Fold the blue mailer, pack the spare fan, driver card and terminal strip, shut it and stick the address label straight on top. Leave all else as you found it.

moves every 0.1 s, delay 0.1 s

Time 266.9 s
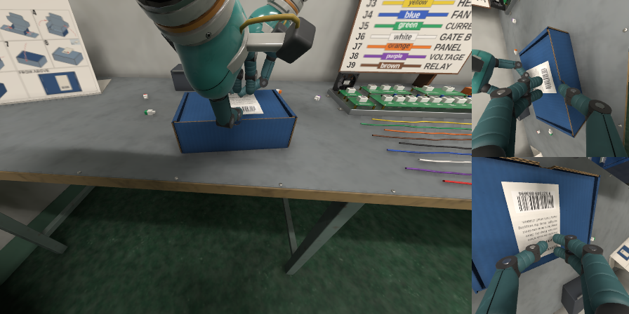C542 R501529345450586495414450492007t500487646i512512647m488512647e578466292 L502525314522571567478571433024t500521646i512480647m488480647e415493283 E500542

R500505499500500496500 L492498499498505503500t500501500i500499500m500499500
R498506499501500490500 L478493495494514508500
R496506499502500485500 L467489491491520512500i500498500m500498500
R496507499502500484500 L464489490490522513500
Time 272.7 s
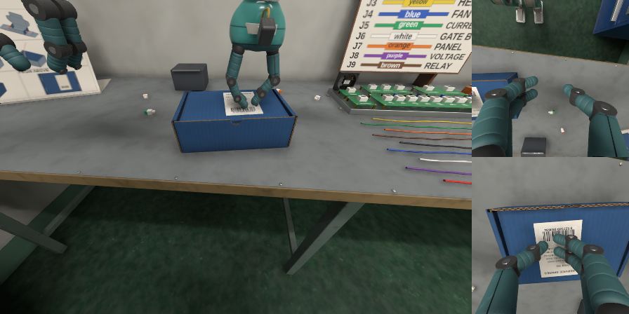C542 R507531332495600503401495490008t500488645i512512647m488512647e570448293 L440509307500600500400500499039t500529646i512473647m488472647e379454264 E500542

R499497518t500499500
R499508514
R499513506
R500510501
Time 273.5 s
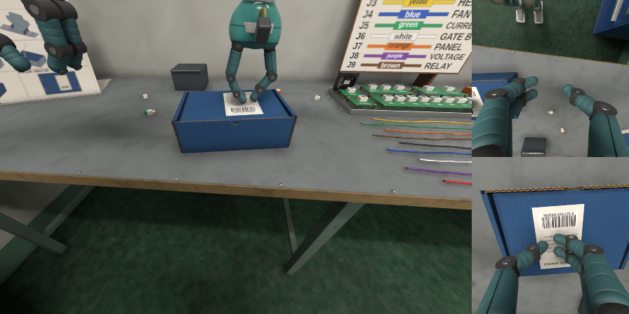C542 R507531338495600503401495490008t500487645i512512647m488512647e567451293 L440509307500600500400500499039t500529646i512473647m488472647e379455264 E500542

R498498520
R499507515
R500513505
R500510500
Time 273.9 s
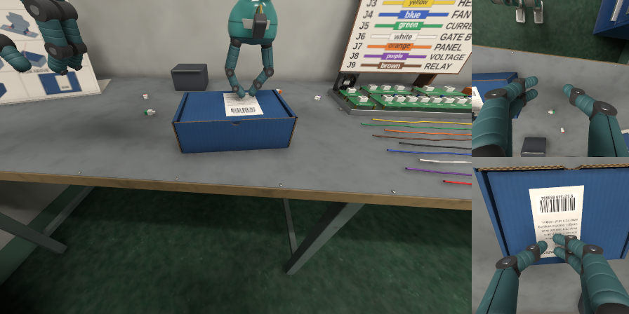C542 R506531344494600503401495490008t500487646i512512647m488512647e563453294 L440509307500600500400500499039t500529646i512473647m488472647e379454264 E500542

R500506499
R500499499
R499492501
R499491511
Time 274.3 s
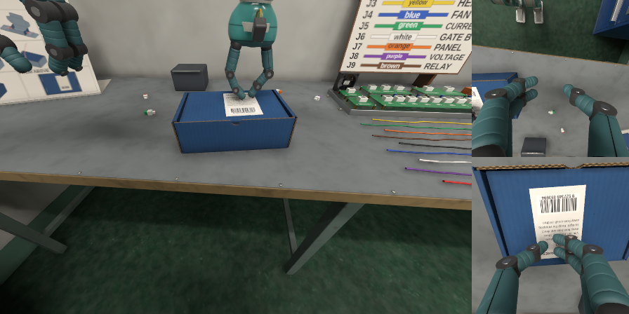C542 R506531344495600503401495490008t500487646i512512647m488512647e563454294 L440509307500600500400500499039t500529646i512473647m488472647e379455264 E500542

R499496520
R499508514 L500500500
R499514505
R500510501
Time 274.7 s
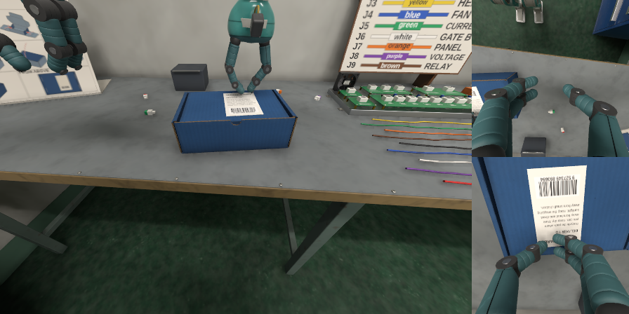C542 R506531350494600503401495490008t500487646i512512647m488512647e558456294 L440509307500600500400500499039t500529646i512473647m488472647e379454264 E500542

Rt500499500
hold
Rt500498501
hold
Rt500498502i500501500
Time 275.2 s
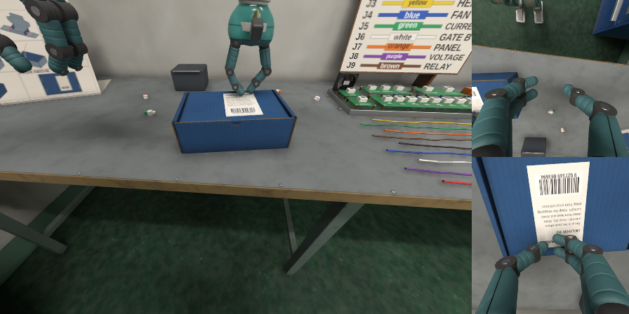C542 R506531350495600503401495491007t500488644i512511647m488512647e558457294 L440509307500600500400500499039t500529646i512473647m488472647e379455264 E500542

R499503499t500497502
R502490497e506488500
R507475494t500494502i500502500m500502500e513478499
R516470488500501500500t500497500i500502500e526474496
R525478480t500497499i500504500m500503500e535477494
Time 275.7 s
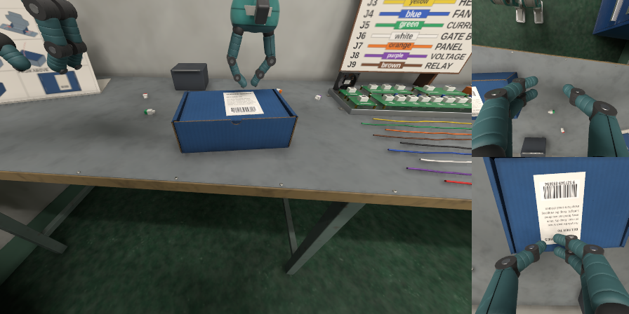C543 R508524348495600503401495490011t500484646i512513647m488513647e561452294 L440509307500600500400500499039t500529646i512473647m488472647e379454264 E500542

R532488475499502499500m500503500e540481492
R535490474499502499500t500498499i500504500m500504500e541482490
R536491473498502499500t500497500i500504500m500504500e541484487
R535491472t500496500i500504500m500504500e539486485
